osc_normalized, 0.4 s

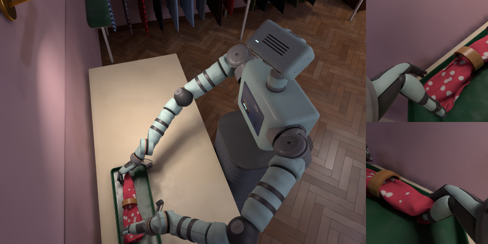R 650 40 21, 18 47 -87, 98 3 21, 6, tips 13 29 104, 18 46 106, 3 49 105. L 626 258 54, 16 -19 -97, -99 -3 -16, 81, tips 12 11 103, 18 -89 104, 3 -89 105. Base. Camera 496 542 1133, -14 -57 -81, -97 23 0

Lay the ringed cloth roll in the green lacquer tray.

[0.000, 0.000, 0.000, 0.000, 0.000, 0.000, 0.88, 0.000, 0.000, 0.000, 0.000, 0.000, 0.000, 0.000, 0.000, 0.000, 0.021, -0.061, -0.164, 0.163, -0.048, 0.034, -1.00, 0.000, 0.000, 0.000, 0.000, 0.000, 0.000, 0.000, 0.000, 0.000, 0.000, 0.000, 0.000]
